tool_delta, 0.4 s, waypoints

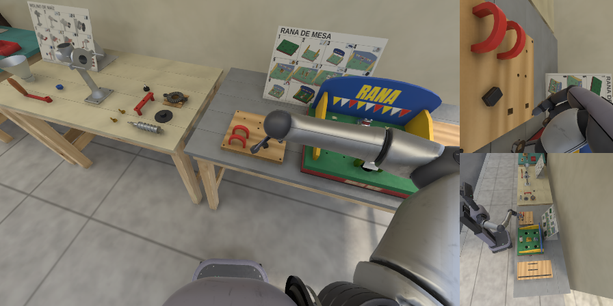R 163 472 410, 46 88 10, -22 1 98, 27, tips 12 12 105, 12 66 105, 6 36 62, -8 34 55. Base. Camera 527, 0 82 58, 100 0 0

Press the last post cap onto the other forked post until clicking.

R548524521493500489501t500500500i500499500m500500500r500500500 B500500500
